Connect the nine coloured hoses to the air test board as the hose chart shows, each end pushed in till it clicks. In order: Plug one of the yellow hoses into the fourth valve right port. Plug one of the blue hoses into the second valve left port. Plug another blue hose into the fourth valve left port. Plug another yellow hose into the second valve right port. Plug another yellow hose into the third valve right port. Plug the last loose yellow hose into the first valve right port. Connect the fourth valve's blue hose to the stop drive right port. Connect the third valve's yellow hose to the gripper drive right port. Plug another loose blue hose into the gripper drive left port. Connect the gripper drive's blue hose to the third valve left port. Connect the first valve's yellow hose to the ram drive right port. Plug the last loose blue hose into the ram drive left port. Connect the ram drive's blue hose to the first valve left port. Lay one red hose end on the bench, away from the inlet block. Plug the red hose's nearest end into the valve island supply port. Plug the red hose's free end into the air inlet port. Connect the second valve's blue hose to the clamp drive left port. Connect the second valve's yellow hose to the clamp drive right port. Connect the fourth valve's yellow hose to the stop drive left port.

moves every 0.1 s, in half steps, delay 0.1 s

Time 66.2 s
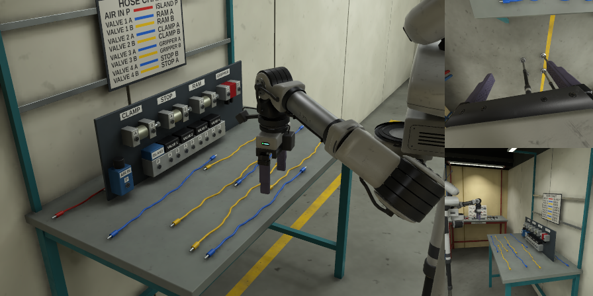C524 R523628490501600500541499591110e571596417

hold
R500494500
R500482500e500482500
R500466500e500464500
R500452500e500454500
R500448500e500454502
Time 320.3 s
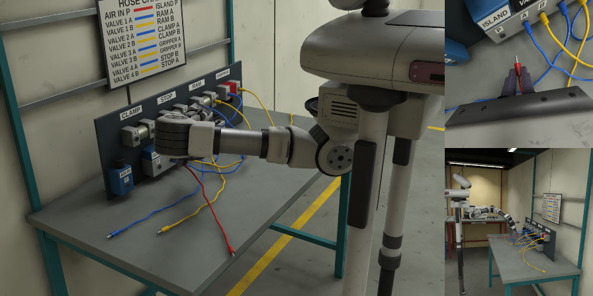C524 R454671603465587535570500571012e467600495

R459536527500468500500e501520549
R466528521500478502500
R475518517
R486512509
hold
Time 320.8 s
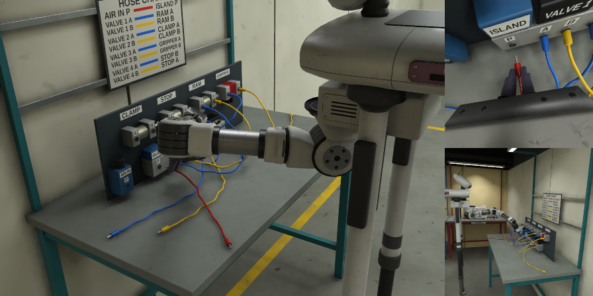C524 R446677608459587528558500582012e467605504

hold
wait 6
R500500500500498500500
hold
hold
R486500507
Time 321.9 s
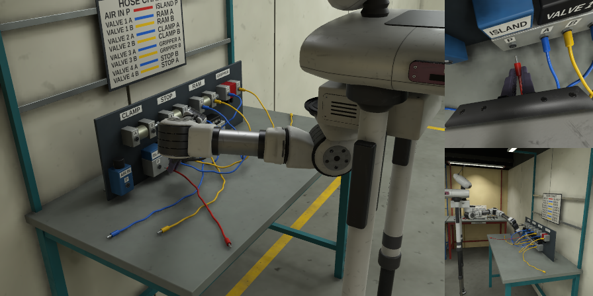C524 R446677608459587528557500582012e467605504

R474502512
R476502513
R485500511
R490498508
R492500506
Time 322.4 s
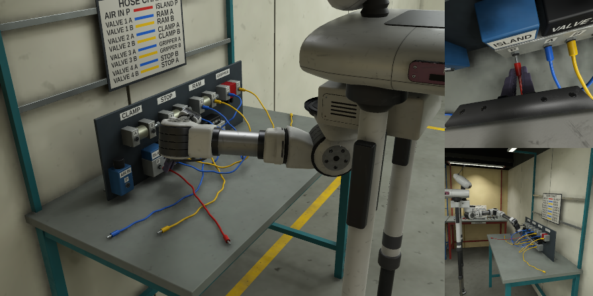C524 R442678611459587528557500582012e468606506

hold
R495500503
hold
hold
hold
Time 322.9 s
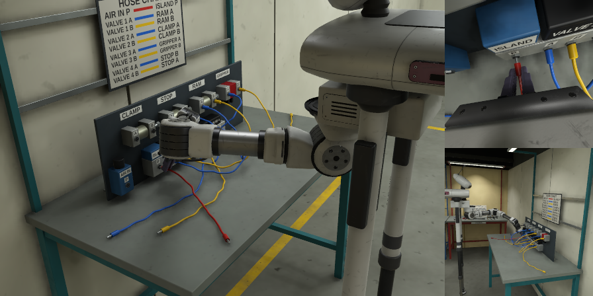C524 R441678611460587528557500582012e468607507

R490500508
R480500514
R478500515e503498515
R478500515
R478502515
R486500509
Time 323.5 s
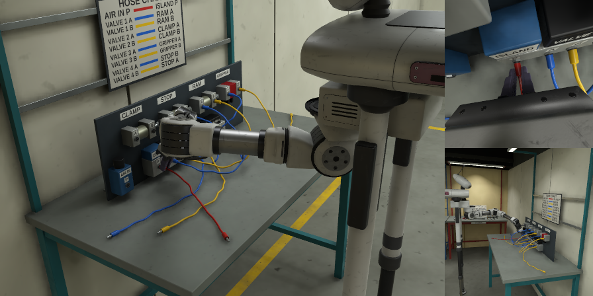C524 R439678613460588527557501582012e468607509

R490500506
R495500503
R500500500
R502500499
hold
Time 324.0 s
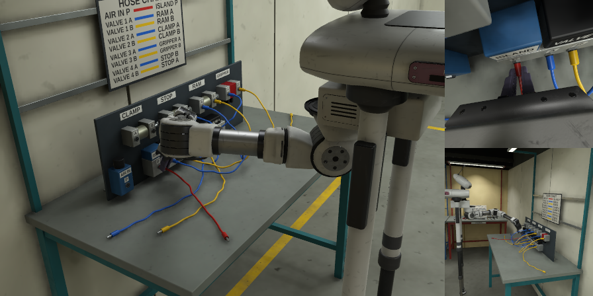C524 R439678613459587528557500582012e468607508

R502498499
hold
hold
R502498499500500500514
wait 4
R500500498
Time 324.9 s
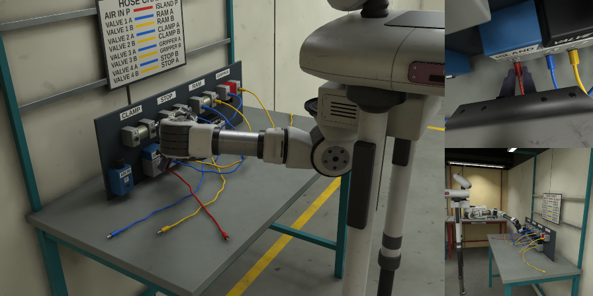C524 R439677613459587528557500582026e468607508

R504492493500498500500
R512476484500494500500
R516460467500484500500e499470479
R517452444500472500500e499460469
R514456423500466500500e499460452
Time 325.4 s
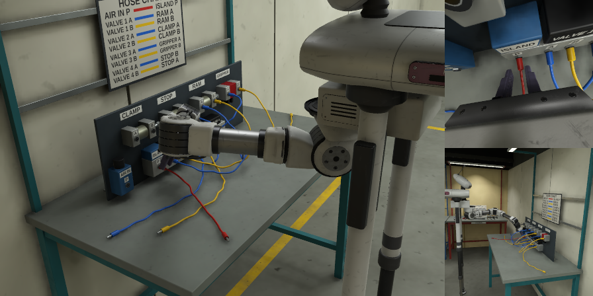C524 R442672608457587525550500586026e468601503

R509464410500462500500e501462445
R505472402500460500500e503468445
R503476402500460500500e504474441
R503478402500462500500e506476442
R503478402499462498500e508476440
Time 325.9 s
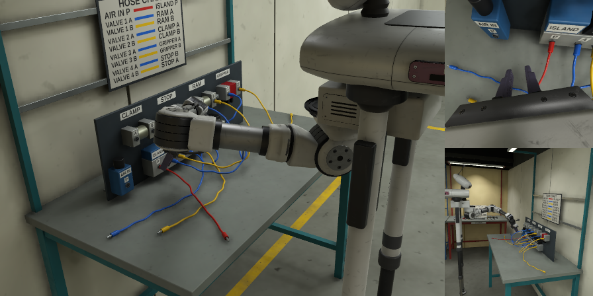C524 R444663584450586510518499598026e468593488

R501478400499460498500e511476443
R503478400498460500500e513476444
R503476400500460500500e516478442
R505474402500460500500e518478441
R505474400500460500500e522476441
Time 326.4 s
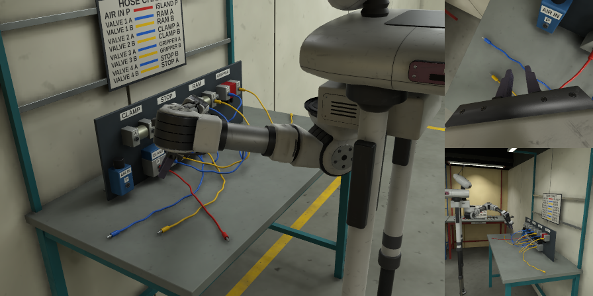C524 R445657558451587492483499599026e472587472

R505472402498460500500
R506472403498460500500
R508472403498460500500
R507472407500462500500e532478444
R507474417500466500500e532478450
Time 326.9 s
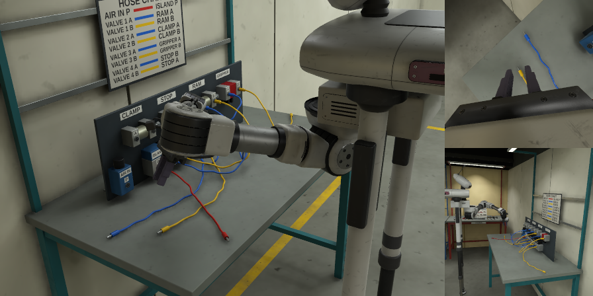C524 R447650532457586475450500586026e479582456

R505478433498474500500e528480459
R504484449498482500500
R503490470500490500500
R501496486
hold
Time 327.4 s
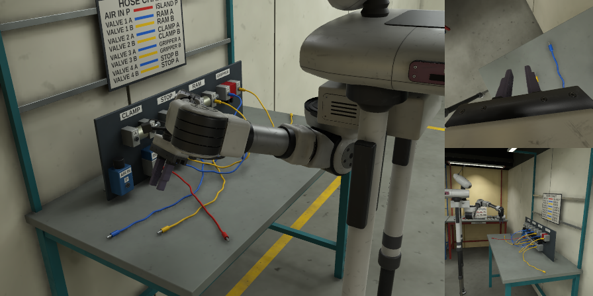C524 R448645518462587468435499576026e485579449

hold
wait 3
B501498500
B502494500
B503489500
B503484500
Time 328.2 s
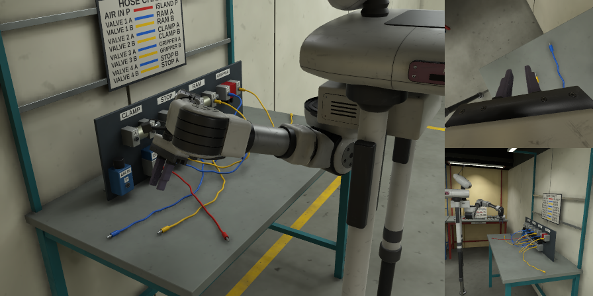C524 R448645520462587468435500576026e485579451

B504480500
B505476500
B506472500
B507468500
B507465500
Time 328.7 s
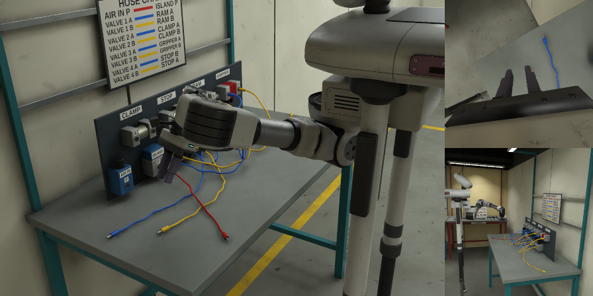C524 R453645531462587468435500576026e490579464

B508463500
B508461500
B509459500
B509457500
B510455500
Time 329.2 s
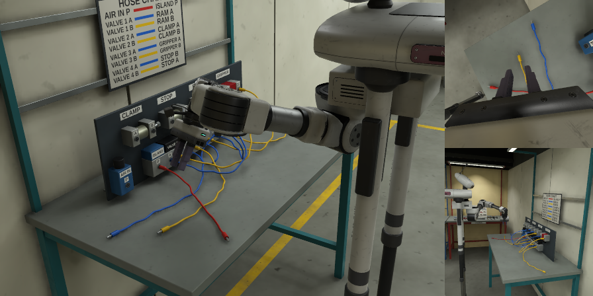C524 R461645551462587468435500576026e499579484

B510455499
B510455499
B509455500
B509456500
B509457500
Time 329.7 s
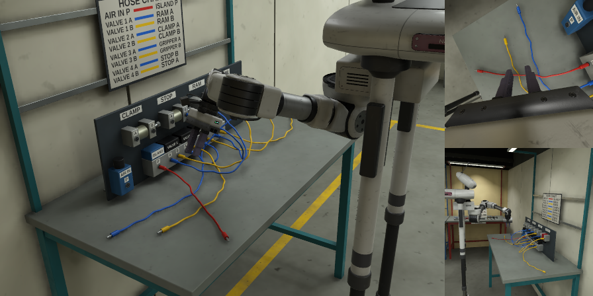C524 R470645574462587468435500576026e508579506

B509459500
B508461500
B508464500
B507467500
B506471500
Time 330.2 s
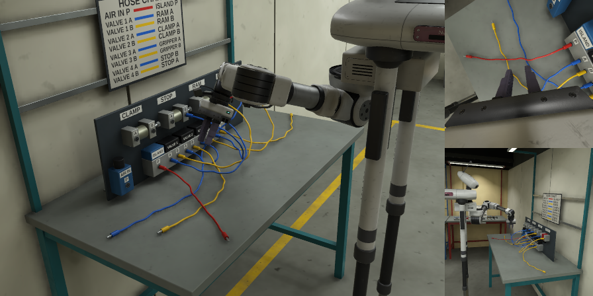C524 R478645593461586468435500576026e516579525

B505474500
B505478500
B504482500
B503487500
B502491500
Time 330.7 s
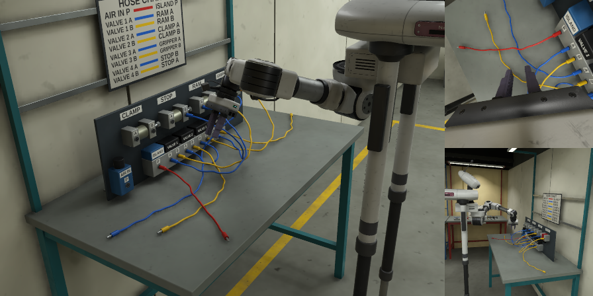C524 R483645605462586468435500576026e520579536

hold
hold
hold
hold
hold
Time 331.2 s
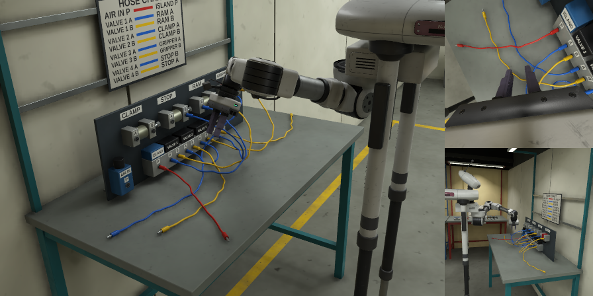C524 R484645606462587468435500576026e520579537

R498504481500496500500
R497510460500488500500
R498520438500476500500
R501526426500468500500
R504530421500464500500e526508461
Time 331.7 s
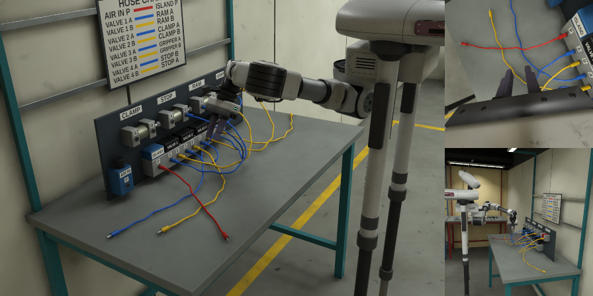C524 R483648596466586463427500568026e524581530

R504530421500462500500e525508463
R506532421500462500500e525512465
R506534421500462500500e525516463
R506534421500462500500e527516465
R506534421500462498500e527516465
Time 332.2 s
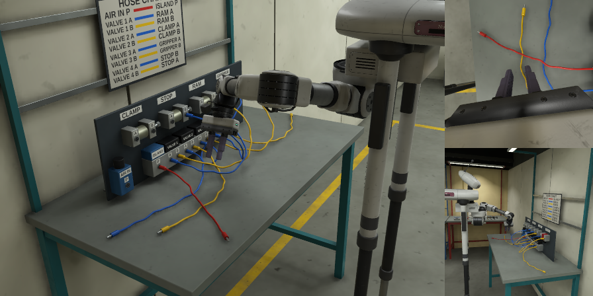C524 R485657575480587454408499539026e531584520

R508534422500462498500
R508534424500462500500
R508536424500462500500
R508536424498462500500
R508536424498462500500e527518473
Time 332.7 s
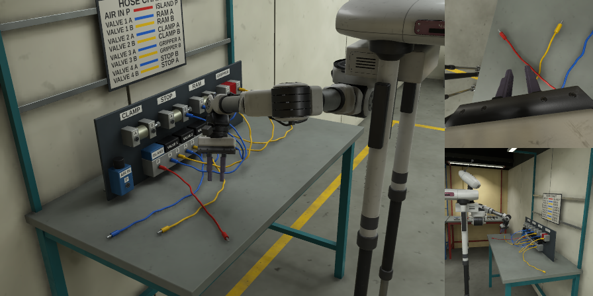C524 R486666555498587450400500505026e538590511

R509538426500462500500e526518475
R509538426500462500500e523520479
R507538428500464500500
R508538432500466500500
R506536438500468500500
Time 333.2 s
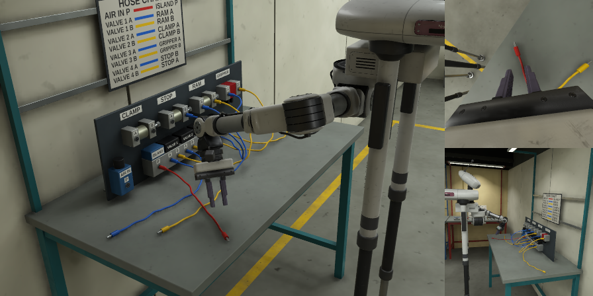C524 R489676535515587452404500471026e544596505

R505532454500476500500
R503524468500486500500
R502514484
hold
hold
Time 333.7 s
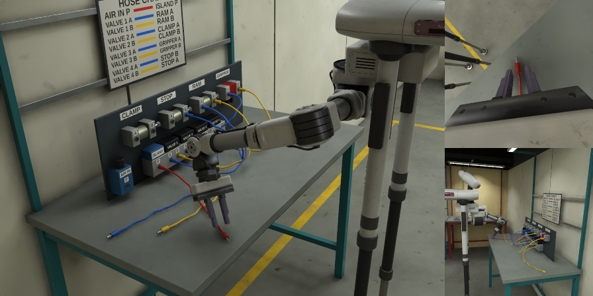C524 R490682526522587455410501456026e547600503

hold
hold
R504508499500504500500
R509518496500510500500
R509528496500510500500
R506530499500508502500e500506500
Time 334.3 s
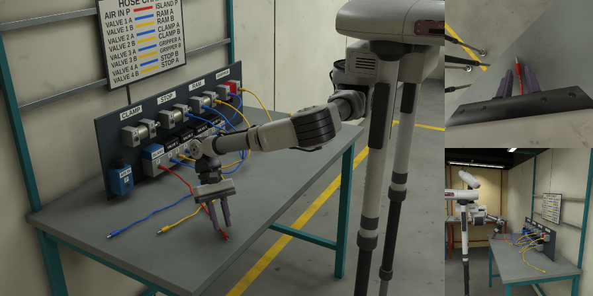C524 R491685525520587454408500461026e548601503

R502528500500506500500
R500520500
R500510500
hold
hold
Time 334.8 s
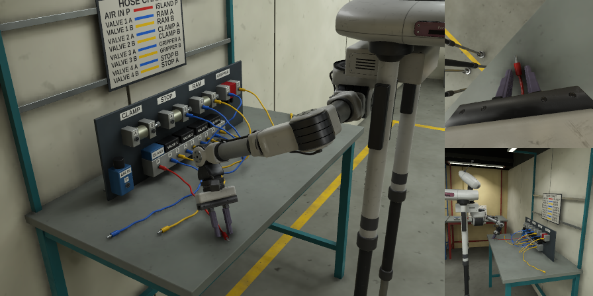C524 R491690525518586453407500464026e547603503

R500500500500500500474
hold
hold
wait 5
R492490508500506500500
R482478514500514500500
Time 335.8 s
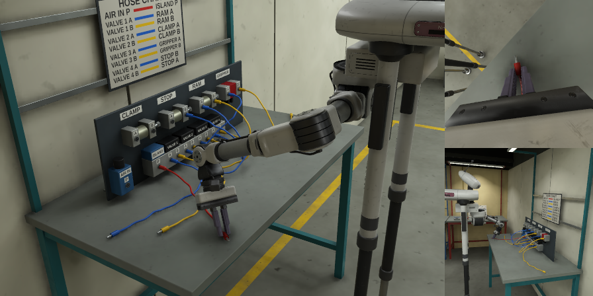C524 R491690525518586453407500464012e547602503

R477470519500526502500
R474470523500534500500
R472472524500538500500
R469476526500540500500e492474508
R469478526500540500500e494474507
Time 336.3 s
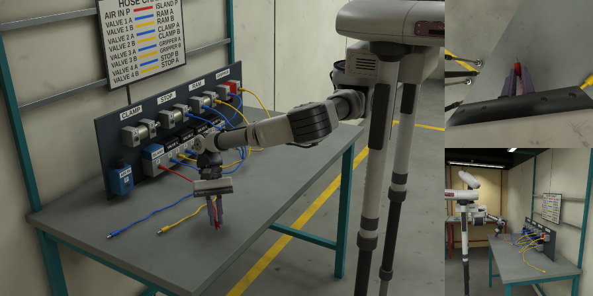C524 R485683531505586450400500490012e545597505

R469478528500540500500e491478510
R469482528500538500500
R467482527500538500500
R466484529502540500500
R466484531501540502500
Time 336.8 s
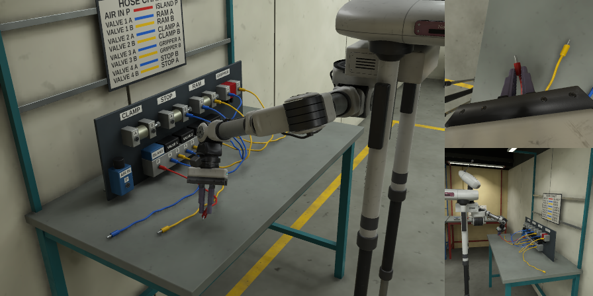C524 R476677538487586451404500526012e543593507

R466486529500540502500e499484504
R466486531500540500500e497486505
R468488531500540500500e497488505
R468490531500538500500
R466490531500538500500
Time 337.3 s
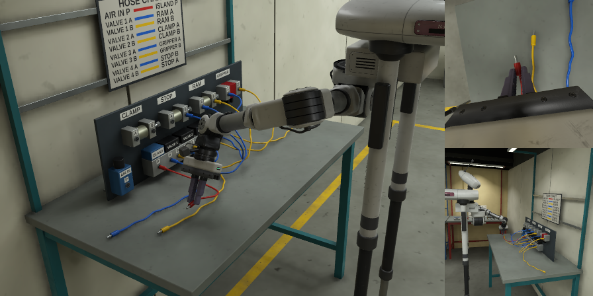C524 R467674546470586459420500559012e542590508

R466490533502540500500
R466492533502540500500
R466494531500540500500e497496503
R466494531500540500500e494494507
R467494533500540502500
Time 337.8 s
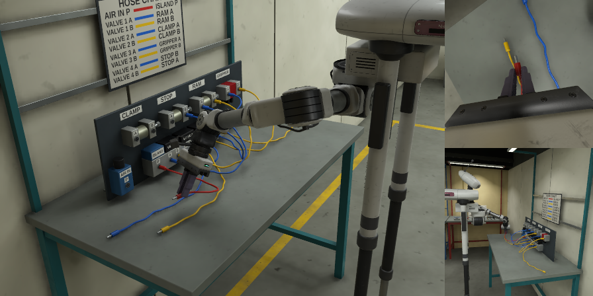C524 R458672555458587473446500584012e541589509

R467494533501538502500
R467496533500538500500
R466498533500540500500
R466498533500540500500e493502504
R468498531502540500500
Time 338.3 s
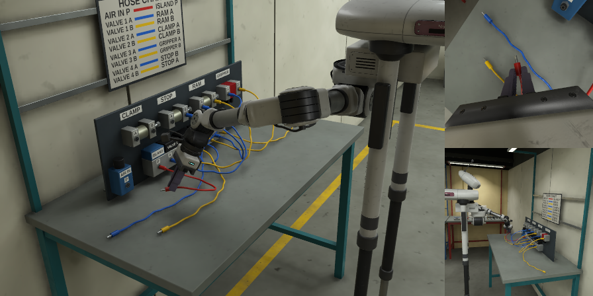C524 R449671563451586490479500598012e539591510

R467498533500540500500
R467500533500538500500
R467500533500538500500
R470500532502540500500
R469500534502540500500e483516510
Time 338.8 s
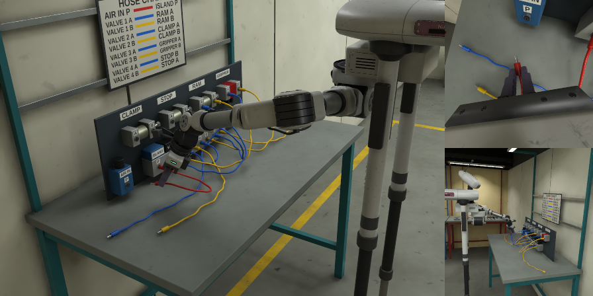C524 R440670572451587508515500599012e536594512

R467502533500540502500
R468506531500540502500
R470506532500540500500
R470506530500536500500
R471508528500526500500
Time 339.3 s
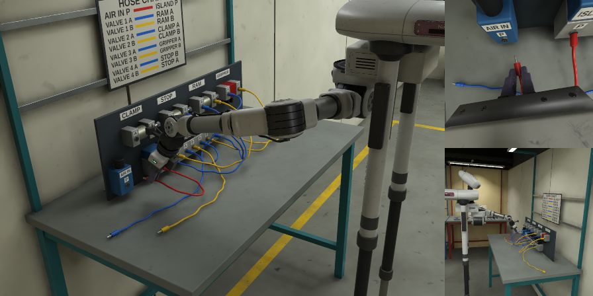C524 R432671581456586525549500587012e530602516

R474512523500514500500
R485508513
R495502505
hold
hold
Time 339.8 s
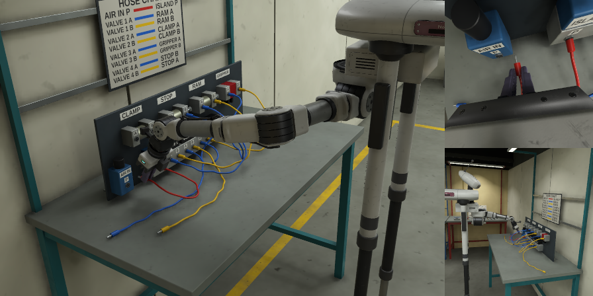C524 R428673585459586529557500582012e527605519

hold
hold
hold
R494506490
R486512480e498508501
R480516473e497508503
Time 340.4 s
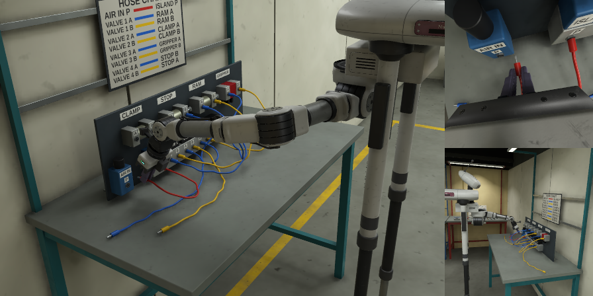C524 R426674583459586529557500582012e527606519

R478516470
R480514473
R484510480
R490506491
R492502500
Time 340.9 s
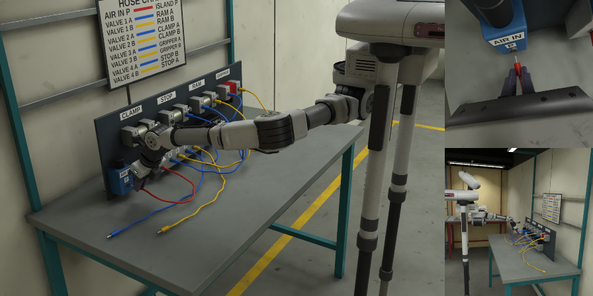C524 R422677577459586529557499582012e526610520

R490500506
R490500508
R490500508
R492500506
R495500503
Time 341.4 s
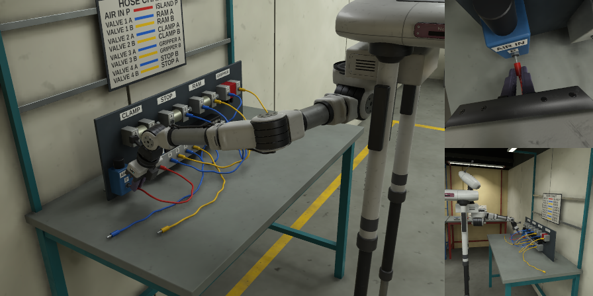C524 R420677578459586529557500582012e524611522

hold
R498500501
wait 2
R488500507
R480500514
R475500517500500502500
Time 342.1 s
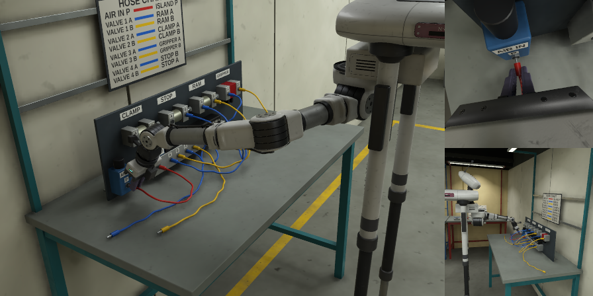C524 R418677579460587529557499582012e522611524

R478500515
R478500515
R487500511
R490500506
R497500503
